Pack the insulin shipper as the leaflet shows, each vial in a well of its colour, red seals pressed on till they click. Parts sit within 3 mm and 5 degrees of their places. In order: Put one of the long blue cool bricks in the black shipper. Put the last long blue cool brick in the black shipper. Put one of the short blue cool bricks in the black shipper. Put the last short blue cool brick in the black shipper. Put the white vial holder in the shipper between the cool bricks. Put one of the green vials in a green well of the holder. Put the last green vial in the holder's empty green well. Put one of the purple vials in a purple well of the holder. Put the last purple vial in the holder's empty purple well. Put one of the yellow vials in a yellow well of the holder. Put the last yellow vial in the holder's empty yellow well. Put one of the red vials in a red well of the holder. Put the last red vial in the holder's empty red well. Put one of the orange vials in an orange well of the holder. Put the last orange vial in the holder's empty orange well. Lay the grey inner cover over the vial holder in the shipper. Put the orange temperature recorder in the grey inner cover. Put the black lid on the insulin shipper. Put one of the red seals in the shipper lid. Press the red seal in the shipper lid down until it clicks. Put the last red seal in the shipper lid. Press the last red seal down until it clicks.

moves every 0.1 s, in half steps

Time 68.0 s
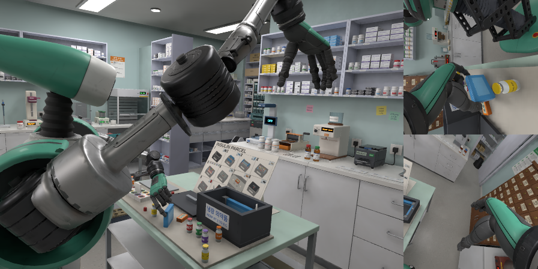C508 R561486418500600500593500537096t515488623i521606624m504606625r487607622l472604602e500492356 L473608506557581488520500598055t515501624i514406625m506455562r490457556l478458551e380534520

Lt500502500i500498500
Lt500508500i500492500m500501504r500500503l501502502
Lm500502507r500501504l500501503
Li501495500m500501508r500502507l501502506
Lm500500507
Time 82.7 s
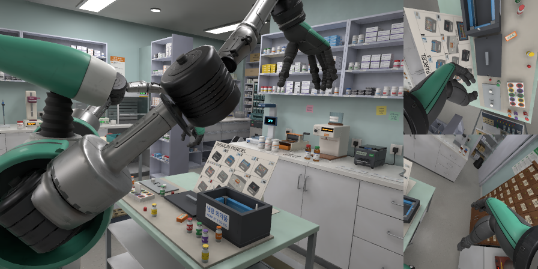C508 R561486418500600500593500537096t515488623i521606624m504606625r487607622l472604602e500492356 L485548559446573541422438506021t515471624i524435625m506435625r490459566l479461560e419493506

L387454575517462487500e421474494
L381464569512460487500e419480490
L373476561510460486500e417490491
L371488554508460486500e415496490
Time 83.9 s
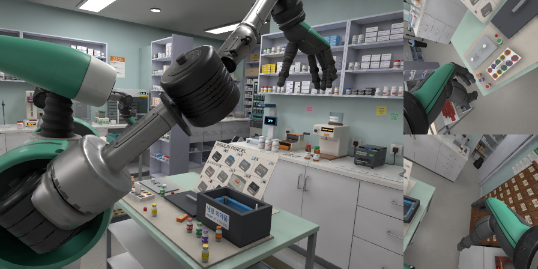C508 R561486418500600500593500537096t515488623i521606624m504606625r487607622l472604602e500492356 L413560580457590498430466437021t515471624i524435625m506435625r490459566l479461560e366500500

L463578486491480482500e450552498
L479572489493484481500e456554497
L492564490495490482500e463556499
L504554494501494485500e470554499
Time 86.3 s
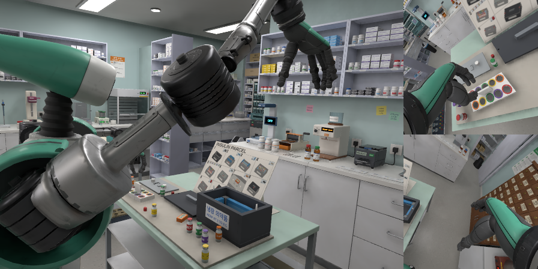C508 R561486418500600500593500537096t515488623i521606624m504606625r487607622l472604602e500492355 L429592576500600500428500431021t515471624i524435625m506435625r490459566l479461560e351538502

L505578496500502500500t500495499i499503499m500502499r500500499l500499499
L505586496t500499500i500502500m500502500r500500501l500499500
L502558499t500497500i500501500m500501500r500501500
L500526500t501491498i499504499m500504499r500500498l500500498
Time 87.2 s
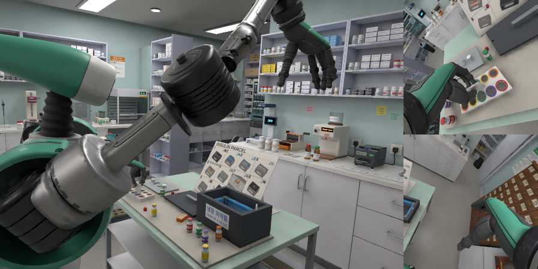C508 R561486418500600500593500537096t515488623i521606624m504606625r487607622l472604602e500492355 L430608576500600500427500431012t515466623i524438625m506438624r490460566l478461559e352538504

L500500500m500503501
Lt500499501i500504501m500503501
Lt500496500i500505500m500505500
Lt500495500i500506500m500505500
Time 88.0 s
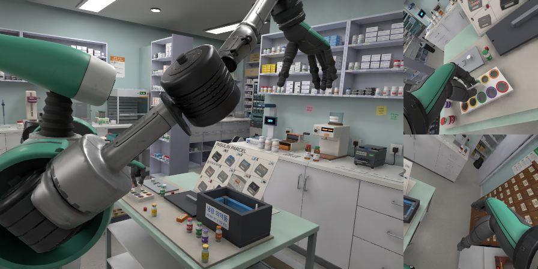C508 R561486418500600500593500537096t515488623i521606624m504606625r487607622l472604602e500492355 L430608576500600500427500431003t515463624i524445626m506444625r490460566l478461559e352538504

hold
Lt501493498i499504499m500503499r500500497
Lr500500497l500500498
L500488500l500500498
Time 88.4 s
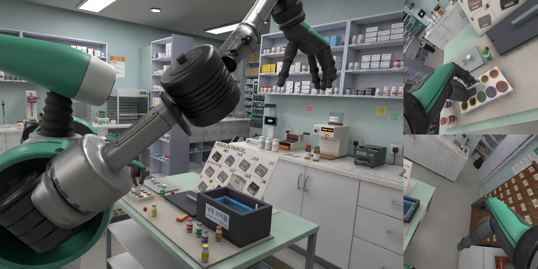C508 R561486418500600500593500537096t515488623i521606624m504606625r487607622l472604602e500492356 L430608576500600500427500431002t515462624i524445626m507444625r490460562l479461556e352538504

L500474500r500500497l500500498e497504497
L517452487l500499498e496500495
L545428468502502499500e497496497
L571424445502502499500r500499498l500499498e507496506
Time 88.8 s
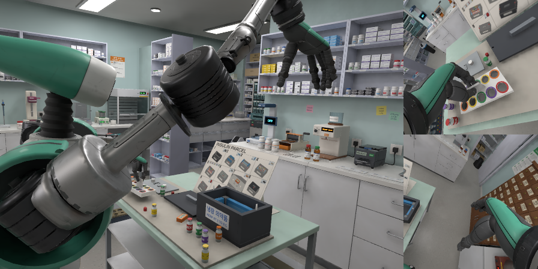C508 R561486418500600500593500537096t515488623i521606624m504606625r487607622l472604602e500492356 L434599573500600500427500432002t515462624i524445626m507444625r490460559l479460553e352538503

L590432434503502497500e514494514
L600448426501504497500e526498524
L606454423501504497500r499498499l500499500e539502534
L606460423503504497500
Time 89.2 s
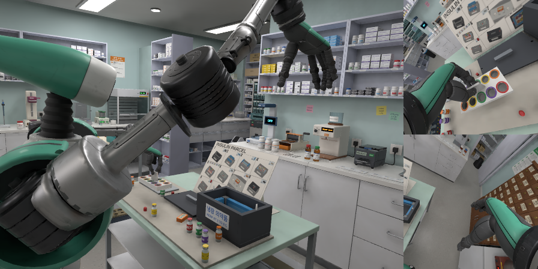C508 R561486418500600500593500537096t515488623i521606624m504606625r487607622l472604602e500492356 L455586557502600502426502433002t515462624i524445626m507444625r490459558l478459552e357538508

L606458425503504497500
L605462422501504497500
L607460421502504495500
L606460423502504495500
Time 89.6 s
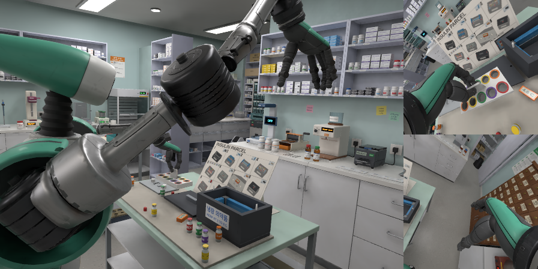C508 R561486418500600500593500537096t515488623i521606624m504606625r487607622l472604602e500492355 L479578541505600504424506435002t515462624i524445626m507444625r490458557l478458552e372537518

L605462422503504497500
L605460422503504497500
L606460423502504495500
L606462423502504495500
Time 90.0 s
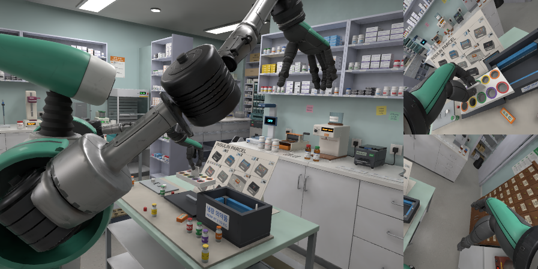C508 R561486418500600500593500537096t515488623i521606624m504606625r487607622l472604602e500492355 L502569524507600506422509438002t515462624i524445626m507444625r490458557l478458552e396537524

L605464422503504497500e626490499
L607474421505504496500e624486487
L607490421504504494500e619492476
L593524430502504495500e596502472
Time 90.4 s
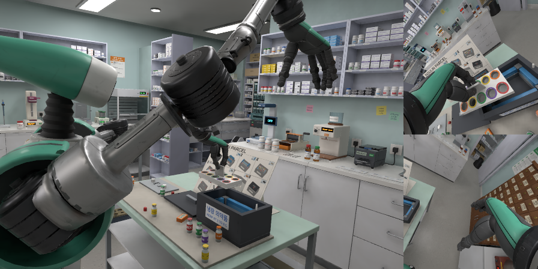C508 R561486418500600500593500537096t515488623i521606624m504606625r487607622l472604602e500492356 L526564508510599509421513440002t515462624i524445626m507444625r490458557l478458552e423535522

L566574449e568522476
L538590471501502497500e534530487
L512586491e511532496
L500554500e496520501
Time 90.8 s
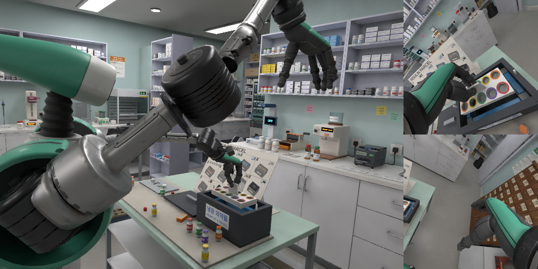C508 R561486418500600500593500537096t515488623i521606624m504606625r487607622l472604602e500492355 L536580500511599509420514441002t515462624i524445626m507444625r490458557l478458552e433540519

L496524501
hold
hold
hold
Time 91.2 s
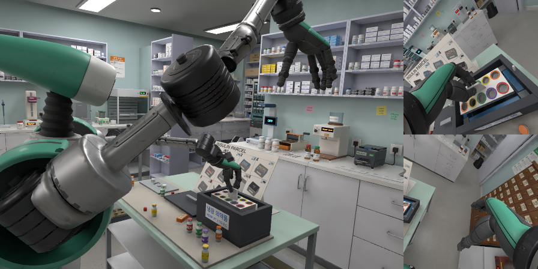C508 R561486418500600500593500537096t515488623i521606624m504606625r487607622l472604602e500492356 L536584500511599509420515442002t515462624i524445626m507444625r490458557l478458552e432541519

L500508500503498497500
L500518500505494492500
L499522498505494492500
L497520497505496492500
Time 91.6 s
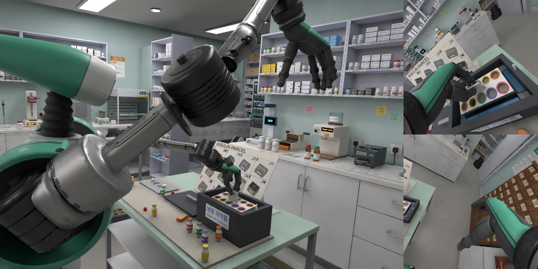C508 R561486418500600500593500537096t515488623i521606624m504606625r487607622l472604602e500492356 L536587500515598513423520440002t515462624i524445626m507444625r490458557l478458552e432543519

L491510493t502494498
L486504490
L490508491
L497516497
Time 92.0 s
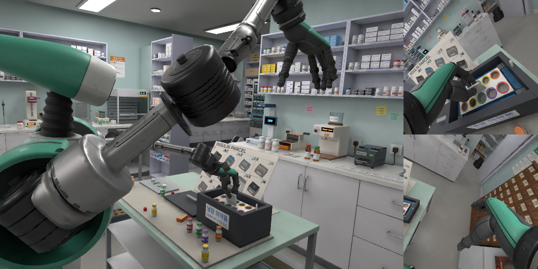C508 R561486418500600500593500537096t515488623i521606624m504606625r487607622l472604602e500492356 L534589499518597514424523439002t516462624i524445626m507444625r490458557l478458552e431545519

L503518501503498503500
L507518502506498504500
L507518502506500504500
L504516500506500504500
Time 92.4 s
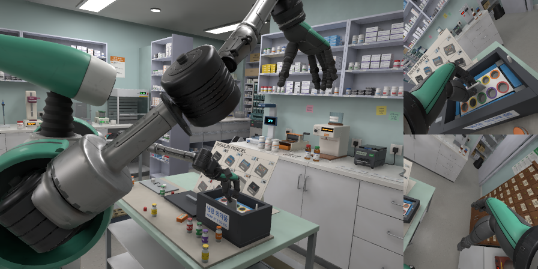C508 R561486418500600500593500537096t515488623i521606624m504606625r487607622l472604602e500492356 L535594499515597517423522440002t516462624i524445626m507444625r490458557l478458552e433546518

L506508498
hold
L500502500494500496500
L495504504491500493500
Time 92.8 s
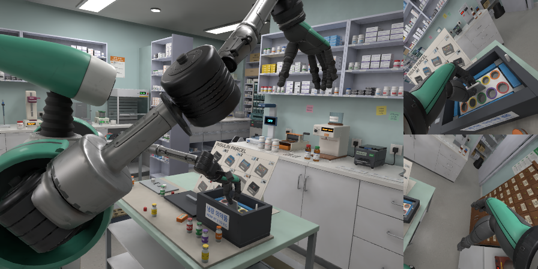C508 R561486418500600500593500537096t515488623i521606624m504606625r487607622l472604602e500492356 L536595499515597517424522440002t516462624i524445626m507444625r490458557l478458552e434547518

L493502503492500497500
L494500500494500502500
L503504503490500512500e506488500
L512508508484500521500
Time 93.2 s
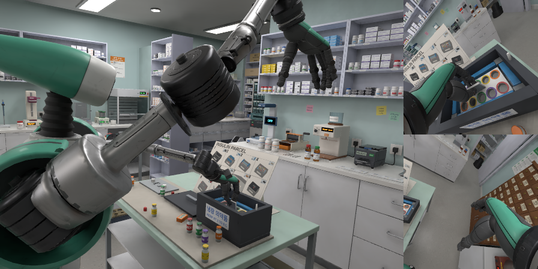C508 R561486418500600500593500537096t515488623i521606624m504606625r487607622l472604602e500492356 L535596500513599511423517438002t516462624i524445626m507444625r490458557l478458552e433546518

L511506507489502515500
L506504504494500507500
hold
hold
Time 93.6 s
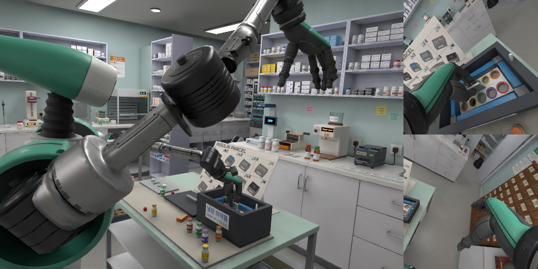C508 R561486418500600500593500537096t515488623i521606624m504606625r487607622l472604602e500492356 L536598500505600505422507438002t516462624i524445626m507444625r490458557l478458552e435546517

hold
L500500500
hold
hold
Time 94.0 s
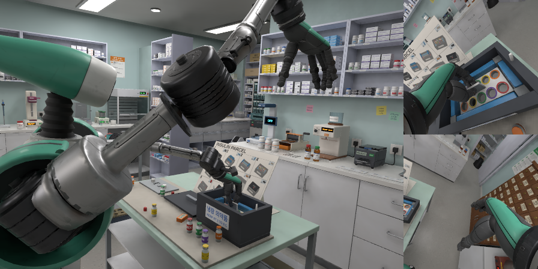C508 R561486418500600500593500537096t515488623i521606624m504606625r487607622l472604602e500492356 L536598501505600505422507437002t516462624i524445626m507444625r490458557l478458552e435546517

L500516500501502502500
L500530500
L500532500
L499522498
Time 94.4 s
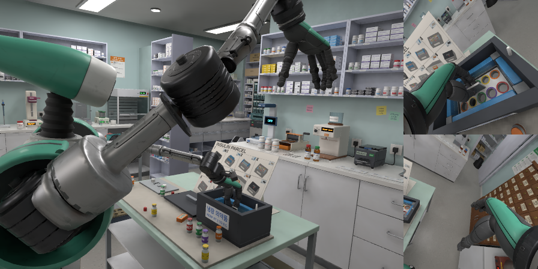C508 R561486418500600500593500537096t515488623i521606624m504606625r487607622l472604602e500492356 L536603501504600505422507438002t516462624i524445626m507444625r490458557l478458552e436548517

L499510498
hold
hold
L498500501t501497499i500502499m499502499
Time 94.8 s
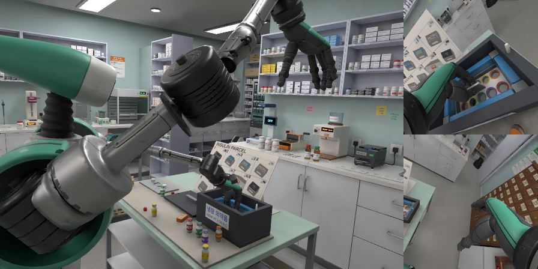C508 R561486418500600500593500537096t515488623i521606624m504606625r487607622l472604602e500492356 L536604500505600505422507438003t516462624i524445626m506444625r490458557l478458552e436548517

Lt500501500i500501500m500501500
Li500499500m500499500
Lt500501500i500498500m500498500
Lt500502500i500497500m500497500
Lt500503500i500497500m500497500
Lt500505500i500493500m500495500r500501502l500500502
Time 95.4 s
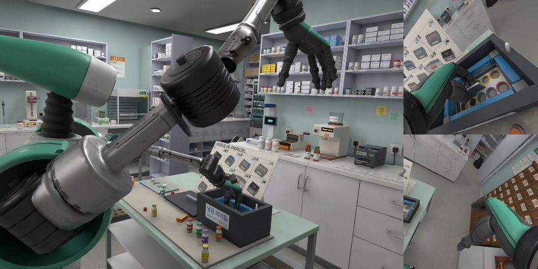C508 R561486418500600500593500537096t515488623i521606624m504606625r487607622l472604602e500492356 L536604500504600505422507438008t515465624i524442626m507441625r490458557l478458552e436548517

Li500495500r501502504l501502505
Lr501503504
Lr500501505l500500503
Lr500500504l500500502
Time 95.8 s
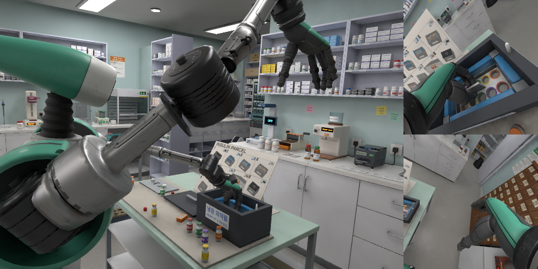C508 R561486418500600500593500537096t515488623i521606624m504606625r487607622l472604602e500492356 L536604500504600505422507438016t515469624i524437626m507437625r490460562l479460557e436548517

hold
Lr500500502l501501502
hold
hold
L500476500
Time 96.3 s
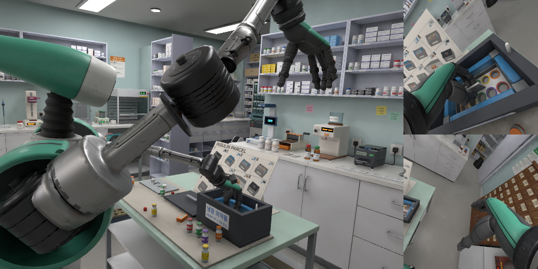C508 R561486418500600500593500537096t515488623i521606624m504606625r487607622l472604602e500492356 L536604500504600505422507438016t515469624i524437626m507437625r490460566l479461559e436548517

L500448500
L499424498
L499410498e501464502
L500422500
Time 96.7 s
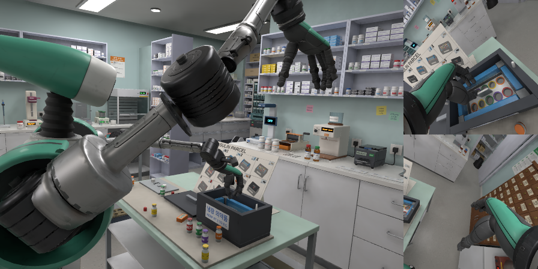C508 R561486418500600500593500537096t515488623i521606624m504606625r487607622l472604602e500492356 L536587500505600505422507438016t515469624i524437626m507437625r490460566l479461559e435543518

L500442500
L499472498
L500490500
hold
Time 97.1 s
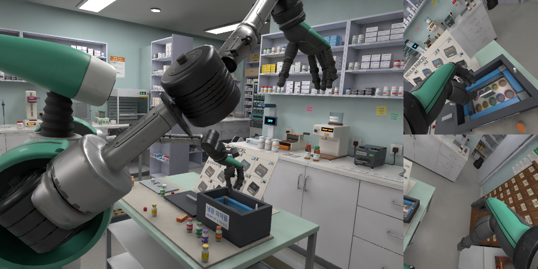C508 R561486418500600500593500537096t515488623i521606624m504606625r487607622l472604602e500492356 L536582500504600505422507438016t515469624i524437626m507437625r490460566l479461559e436540518

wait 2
Lt499505501i499494501m499503498
Lt499518503i497480503m499514486
Lt500532501i497467500m499520467
Lt501536498i495465497m500515456
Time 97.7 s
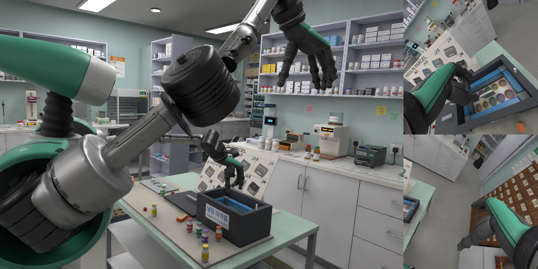C508 R561486418500600500593500537096t515488623i521606624m504606625r487607622l472604602e500492356 L536582500504600505422507438035t514485627i522418629m505452610r490460566l479461559e436540518

Lt500527496i494476495m500503467
Lt500515497i494489497m501499483
Lm501499494
hold
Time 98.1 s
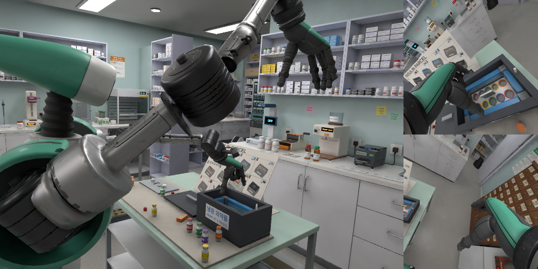C508 R561486418500600500593500537096t515488623i521606624m504606625r487607622l472604602e500492356 L536582500504600505422507438072t515512623i515394624m506456576r490460566l479461559e436540518

L497496499t500498501i500502501
L489480493498508501500t500492502i500508502
L477464485498518501500t500489501i500511501
L456468474500532500500t500487501i500512501
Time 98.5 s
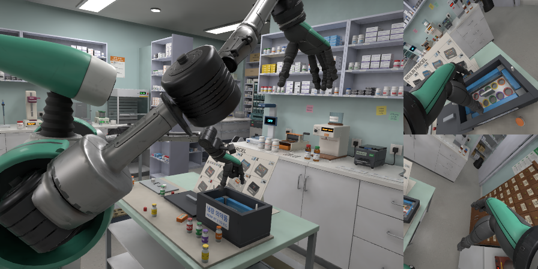C508 R561486418500600500593500537096t515488623i521606624m504606625r487607622l472604602e500492356 L534578499504600504418506443062t515507624i515402626m506456575r490460566l479461559e433539519

L435484463501546502500t500490500i500511500
L426500458499554503500i500512500
L423514456497556503500i500511500
L423530456497556503500t500499498i500511500e418502516
